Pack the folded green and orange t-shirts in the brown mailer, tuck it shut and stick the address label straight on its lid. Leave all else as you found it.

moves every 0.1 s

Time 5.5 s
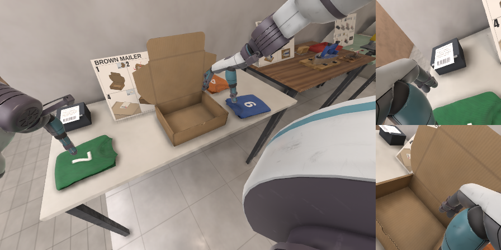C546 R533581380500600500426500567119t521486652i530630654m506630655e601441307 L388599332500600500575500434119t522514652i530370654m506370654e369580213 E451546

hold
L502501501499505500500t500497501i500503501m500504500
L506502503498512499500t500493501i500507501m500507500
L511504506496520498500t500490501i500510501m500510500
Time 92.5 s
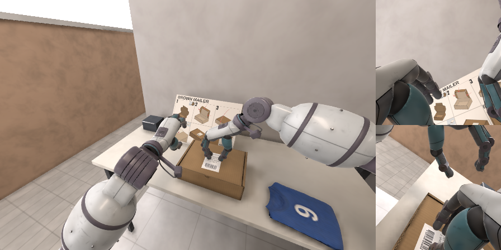C529 R528599364500600500409500540026t521535653i530581655m506581654e631556275 L492577373530563572485577438055t521480653i530404654m506404654e400643276 E517529

R531461487e519479482
R536465485e521483477
R535472485e519489477
R530480487e515492481
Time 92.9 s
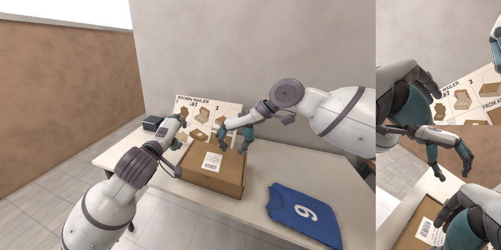C529 R544583357499600501409499541037t521530653i530586655m506587654e639549266 L492578373530563572485577438055t521480653i530404654m506404654e400643276 E517529

R522490491e510496487
R511495496
hold
hold
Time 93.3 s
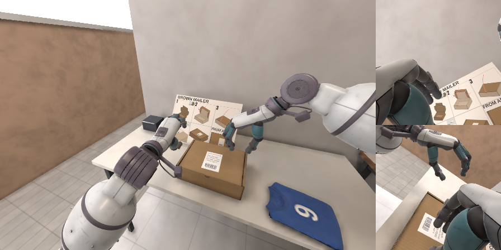C529 R548581355499600500409499540037t521529653i530586655m506587654e642548261 L492577373529563572485577438055t521480653i530404654m506404654e400643276 E517529

hold
hold
L500500499
hold
L500499499
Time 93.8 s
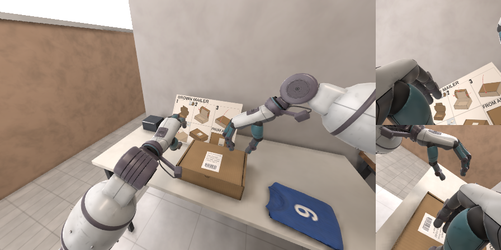C529 R548581355499600500409500540037t521529653i530586655m506587654e642548261 L492577373529563572485577438055t521480653i530404654m506404654e400643276 E517529

hold
hold
hold
hold
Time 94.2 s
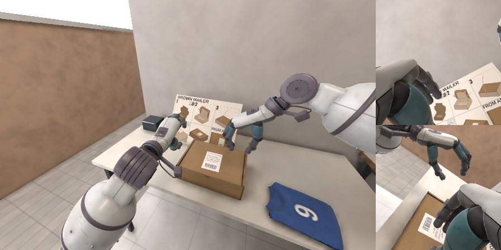C529 R548581355499600500409500540037t521529653i530586655m506587654e642548261 L492577373529563572485577438055t521480653i530404654m506404654e400643276 E517529

hold
hold
hold
hold
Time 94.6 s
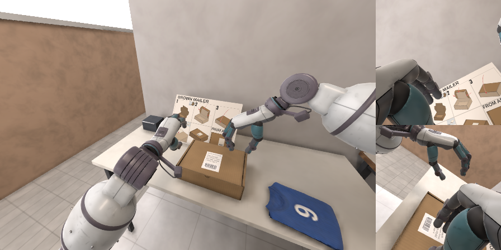C529 R548581355499600500409500540037t521529653i530586655m506587654e642548261 L492577373529563572485577438055t521480653i530404654m506404654e400643276 E517529

done
